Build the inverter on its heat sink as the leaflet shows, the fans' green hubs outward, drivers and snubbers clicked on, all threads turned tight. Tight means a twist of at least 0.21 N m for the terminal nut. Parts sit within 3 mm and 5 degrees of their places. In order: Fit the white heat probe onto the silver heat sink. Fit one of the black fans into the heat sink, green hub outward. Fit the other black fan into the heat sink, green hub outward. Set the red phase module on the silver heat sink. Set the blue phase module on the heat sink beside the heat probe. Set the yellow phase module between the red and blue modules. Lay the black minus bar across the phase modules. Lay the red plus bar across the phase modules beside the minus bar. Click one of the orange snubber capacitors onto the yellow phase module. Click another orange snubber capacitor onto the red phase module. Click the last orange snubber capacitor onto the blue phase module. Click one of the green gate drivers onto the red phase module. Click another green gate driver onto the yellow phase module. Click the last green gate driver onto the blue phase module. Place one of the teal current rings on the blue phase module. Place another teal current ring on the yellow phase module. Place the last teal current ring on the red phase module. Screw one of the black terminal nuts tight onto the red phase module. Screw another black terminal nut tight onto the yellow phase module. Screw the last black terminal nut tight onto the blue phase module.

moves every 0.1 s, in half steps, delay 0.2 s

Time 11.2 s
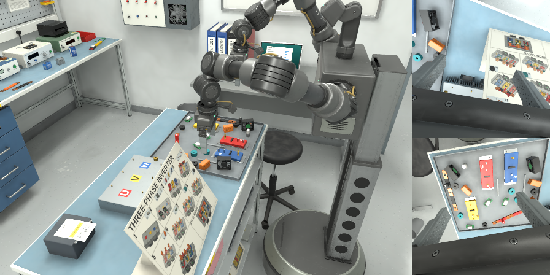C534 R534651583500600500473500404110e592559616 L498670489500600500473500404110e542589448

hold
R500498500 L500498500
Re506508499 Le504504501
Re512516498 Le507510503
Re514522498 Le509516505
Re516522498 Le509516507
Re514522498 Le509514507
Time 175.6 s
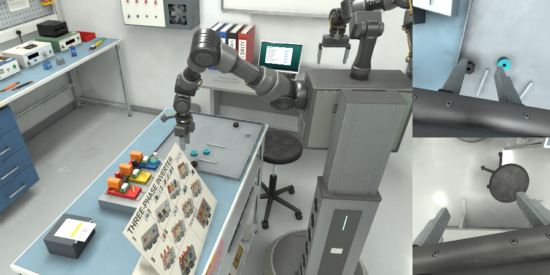C534 R649651626500600500401500510110e691565570 L474713546499600499528501596046e498592516

L579540553
L552530535
L527516518
hold
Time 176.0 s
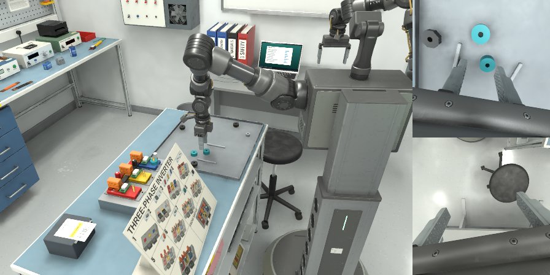C534 R649651626500600500401500510110e691565570 L492721559499600499527501596046e492598525

hold
hold
hold
L500518502
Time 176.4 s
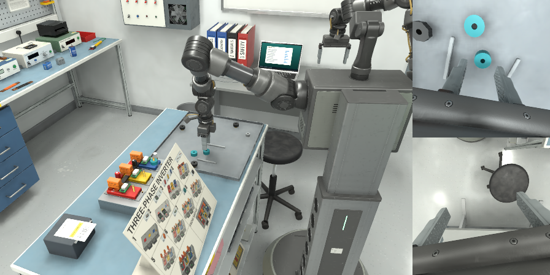C534 R649651625500600500401500510110e691565570 L495723560500600499527501596046e491600528

L500534502
L500540502
L500536502500500500460
L500524500500500500460
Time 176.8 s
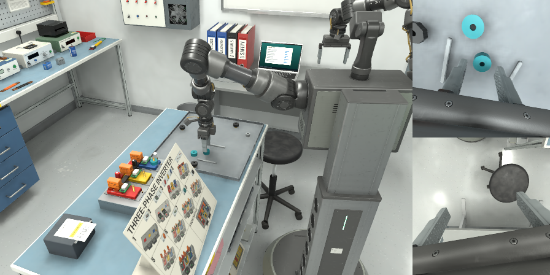C534 R649651625500600500401500510110e691565570 L495727560500600499527501596046e489603529

L500510500500500502460
L502500500500500502461
L502500500500500500500
hold
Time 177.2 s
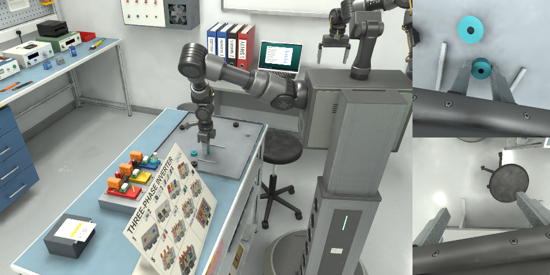C534 R649651625500600500401500510110e691565570 L495731561499600499527501596031e487608531

hold
hold
hold
hold
L495474495
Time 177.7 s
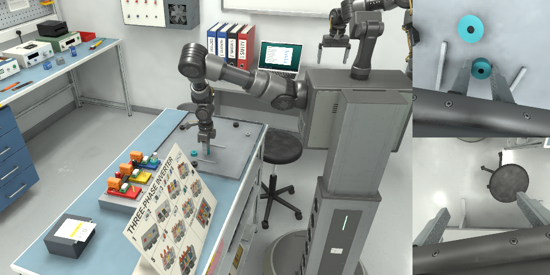C534 R649651625500600500401500510110e691565570 L495731561500600499527501596031e486608531

L486450486
L462436463
L441438440
L419442421500502500500
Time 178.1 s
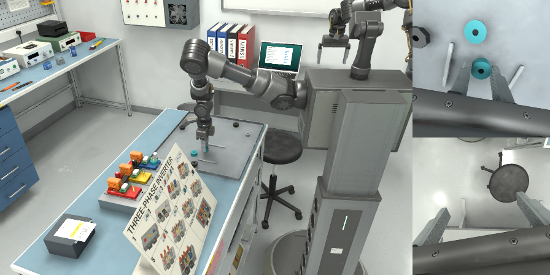C534 R648651626500600500401500510110e691565570 L492725559500600499527501596031e489603529

L410450412
L404456409
L401460408500502500500
L401464408
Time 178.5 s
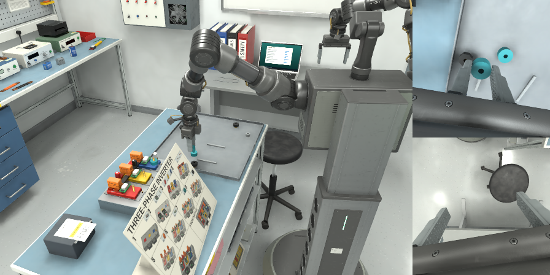C534 R649651625500600500401500510110e691565570 L473713540500600499528501596031e499591515

L403470405
L401474406498502502500
L401480406
L401484408
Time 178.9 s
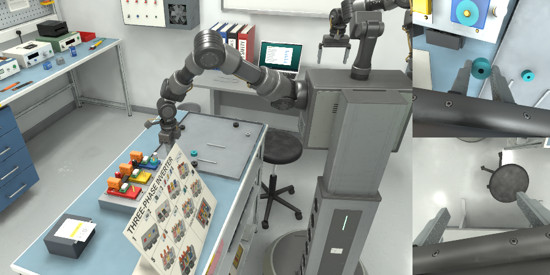C534 R649651625500600500401500510110e691565570 L453706521500600500529500596031e500592510

L411492416
L429500432
L451506453500502500500
L474506476
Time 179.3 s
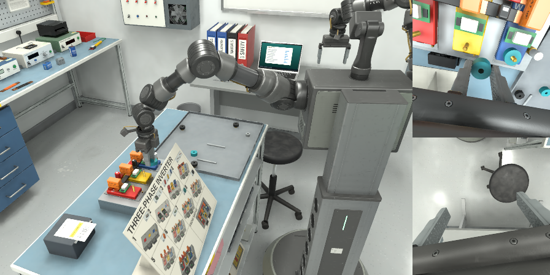C534 R649651625500600500401500510110e691565570 L435704504500600499529501596031e495601509

hold
hold
hold
hold
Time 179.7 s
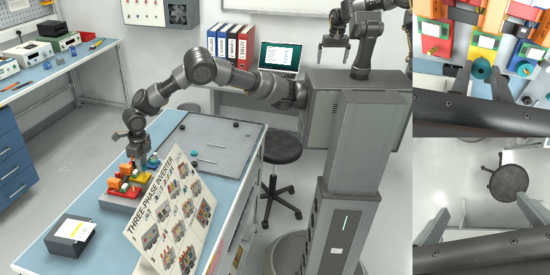C534 R649651625500600500401500510110e691565570 L432705501500600499530501595031e493604509

L502504500
L504510499
L504516499
L502522500
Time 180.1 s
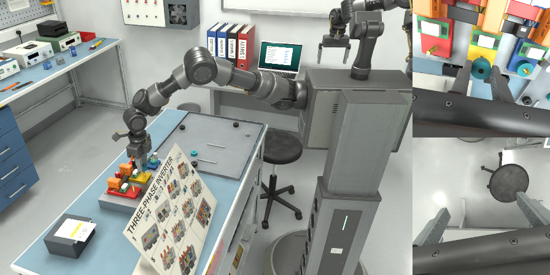C534 R649651625500600500401500510110e691565570 L432706501500600499530501595031e493604508

L500528500
L500538500
L498548502
L500538502
